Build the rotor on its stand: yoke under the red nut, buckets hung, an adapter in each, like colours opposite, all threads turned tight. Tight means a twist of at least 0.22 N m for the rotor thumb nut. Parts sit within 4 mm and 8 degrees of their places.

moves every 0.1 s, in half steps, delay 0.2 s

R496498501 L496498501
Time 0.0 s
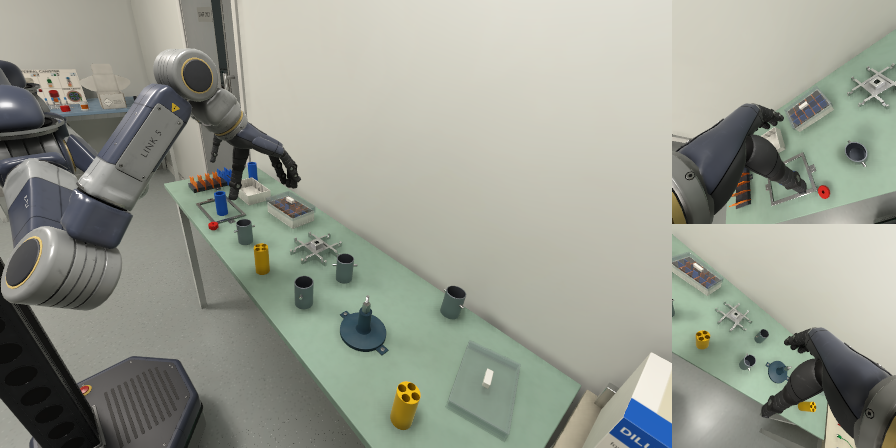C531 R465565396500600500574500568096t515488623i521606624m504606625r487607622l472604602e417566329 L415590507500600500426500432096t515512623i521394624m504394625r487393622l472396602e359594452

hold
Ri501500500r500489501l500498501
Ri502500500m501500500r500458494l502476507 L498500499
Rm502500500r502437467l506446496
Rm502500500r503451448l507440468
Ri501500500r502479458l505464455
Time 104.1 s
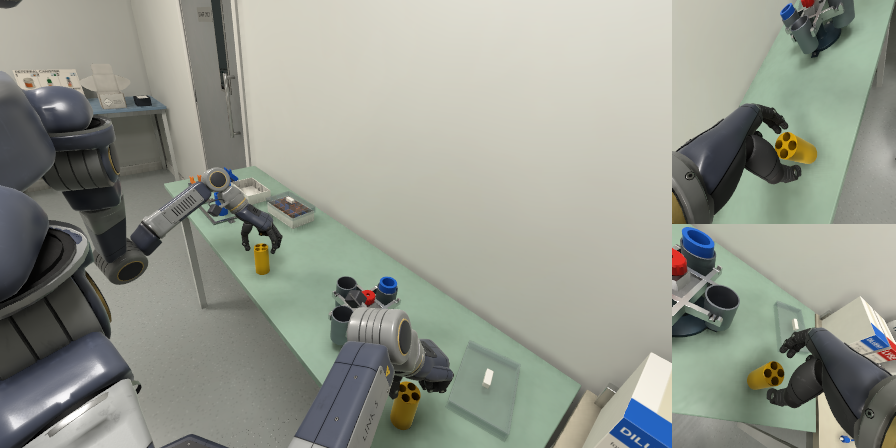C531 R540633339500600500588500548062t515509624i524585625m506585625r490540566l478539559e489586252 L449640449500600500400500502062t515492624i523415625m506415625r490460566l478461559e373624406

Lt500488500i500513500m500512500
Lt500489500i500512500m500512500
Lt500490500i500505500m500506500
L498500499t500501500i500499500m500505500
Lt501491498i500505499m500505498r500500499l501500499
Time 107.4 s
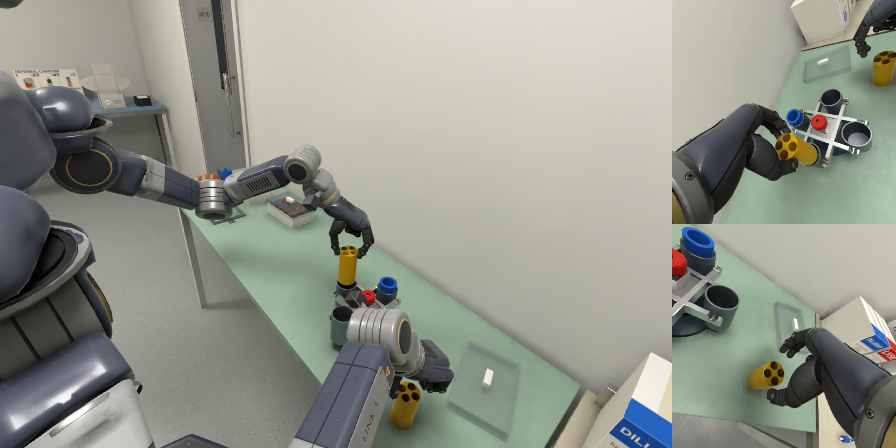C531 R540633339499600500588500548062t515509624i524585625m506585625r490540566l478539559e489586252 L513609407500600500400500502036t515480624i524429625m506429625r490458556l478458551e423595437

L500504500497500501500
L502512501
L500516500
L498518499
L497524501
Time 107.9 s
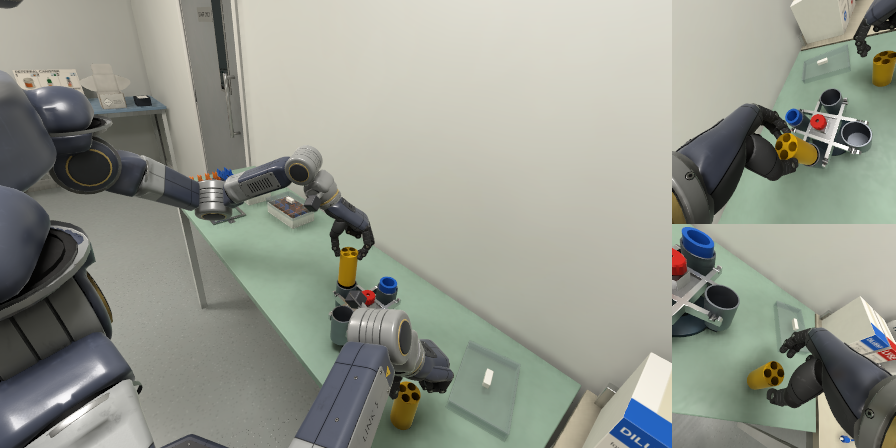C531 R540633339499600500588500548062t515509624i524585625m506585625r490540566l478539559e489586252 L513611407500600499400500502036t515480624i524429625m506429625r490458556l478458551e423596436

L497534501
L497548501
L496556501
L496548499
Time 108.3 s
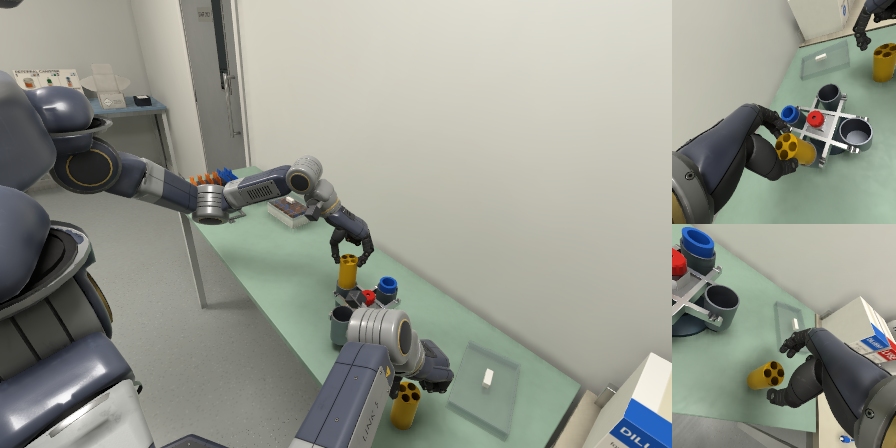C531 R540633339499600500588500548062t515509624i524585625m506585625r490540566l478539559e489586252 L513617407500600499400500503036t515480624i524429625m506429625r490458556l478458551e421599435

L498536499e489510496
L498528499
L497520501
L497508501
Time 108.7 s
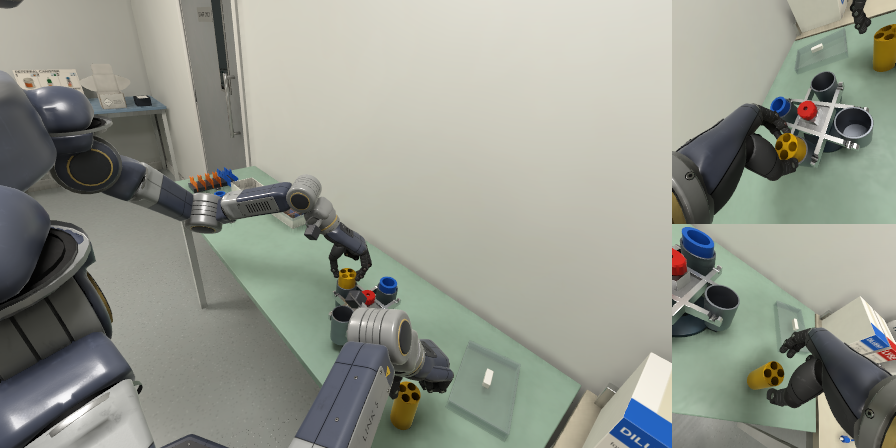C531 R540633339499600500588500548062t515509624i524585625m506585625r490540566l478539559e489586252 L513628407500600499400500502036t515480624i524429625m506429625r490458556l478458551e418603433

hold
Lt501477494m501510497r500499500
hold
R497500501
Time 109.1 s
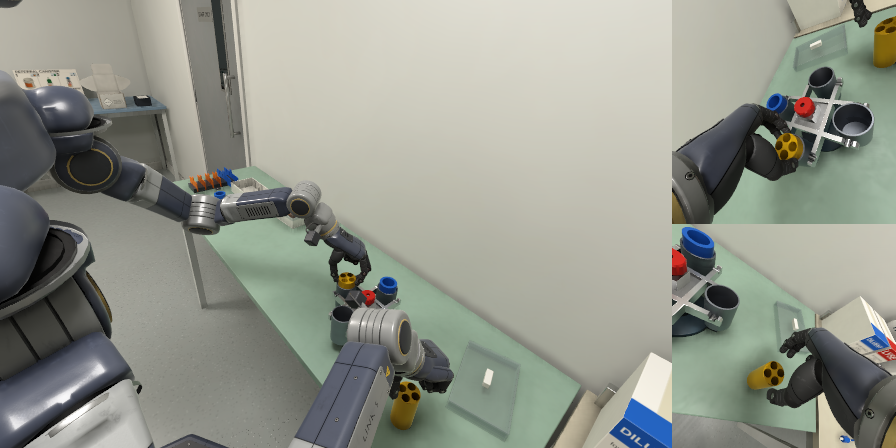C531 R540633339499600500588500548062t515509624i524585625m506585625r490540566l478539559e489586252 L513631407500600499400500503036t515480624i524429625m506429625r490458556l478458551e417604432

R496514501
R496530499499500497500
R497530497
R496524501
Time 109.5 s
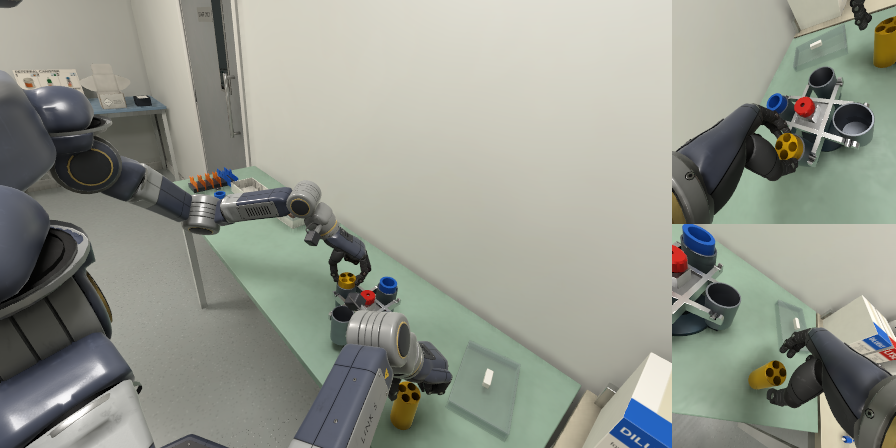C531 R540636339500600500588500548062t515509624i524585625m506585625r490540566l478539559e488587252 L513631407500600499400500502036t515480624i524429625m507429625r490457556l478458551e417604432

R497514501
hold
hold
hold
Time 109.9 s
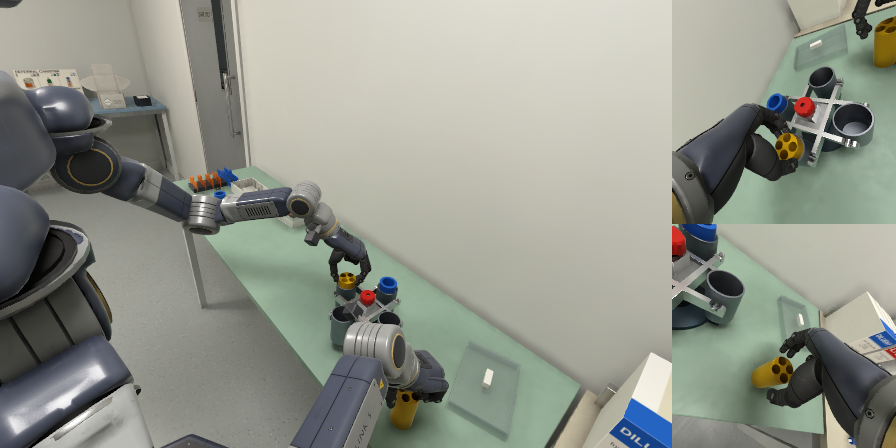C531 R540640339500600500588500547062t515509624i524585625m506585625r490540566l478539559e487590253 L513631407500600499400500502036t515480624i524429625m507429625r490457556l478458551e417604432

Rt500508500i500492500m500492500 Lt501488498i499506499m500505499
Rt500512500i500488500m500488500 Lt501500500i500501500m500501500
Rt500511500i500488500m500488500 Lt500501500i500498500m500499500
Rt500510500i500495500m500495500 Lt500502500i500497500m500497500
Rt500498500i500495500m500499500 Lt500503500i500496500m500496500
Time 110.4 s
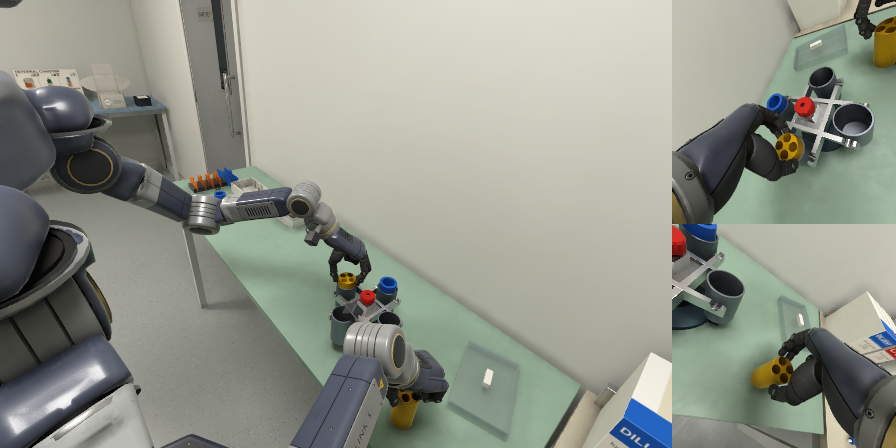C531 R540640339500600500588500548044t515517625i524576626m506576625r490540566l478539559e487590253 L513630407500600499400500502039t515482625i524429625m507429626r490457556l478458551e417604432

Rt500509498i499495499m500495498r500500499l500500499 Lt500507500i500493500m500491500r500501502l500501501
Rt501521494i499489497m500489496r500500497l501500497 Lt500509500i500489500m500489500r500500504l501503503
Rt503531490i498486496m500485495 Lt500506500r500501505l500501504
Rt503529491r500500497l501501497 L496500499r500501503l501501503
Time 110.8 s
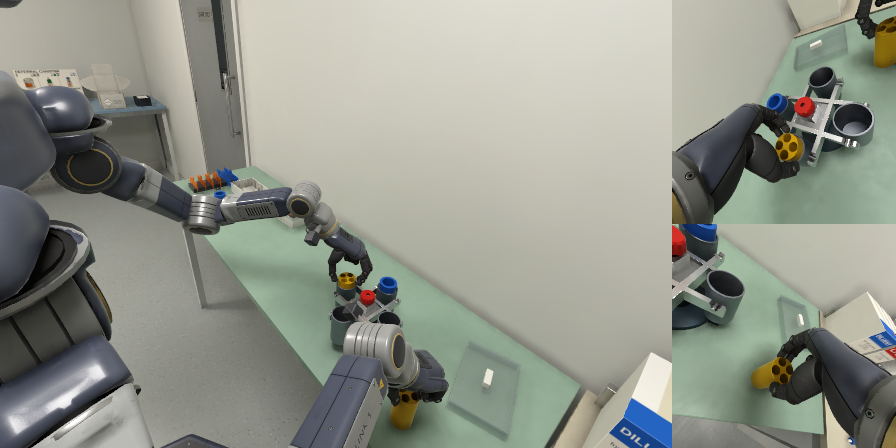C531 R540640339500600500588500548038t515519624i524572625m506573625r490540566l478539559e487590253 L513631407500600499400500502051t515488625i524422625m507421626r490458557l478459551e417604432

Rt503530491i498484496m499484495r500500497 Lr500503504l501500505
R498486499r500500497l500500498
R498466499t503529491r500500497l500500498 L497498501r500501503l500500504
R498440499t502528492i499486497m500486496r500500497l500500498e518468496 Lm499500500r500500502
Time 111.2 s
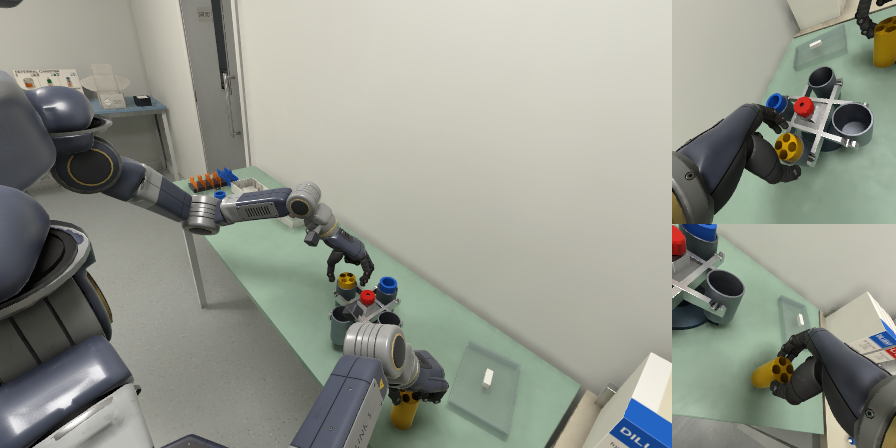C531 R540640339500600500588500548036t515521624i524571625m506572625r490540562l479540555e487590253 L513631407500600499400500502062t515492625i524415625m507415626r490460563l479461557e417604432

R497414501t502526493i499487497m501487496l500501498e527456496
R496400507t502525493r500501498l500501498e533450503 Lr500500501
R494396517500498500500t502523494i498488497m500488496e536450512
R493406540t502522495i498489498r500501498l500501499e545452534 L497488501500498500500
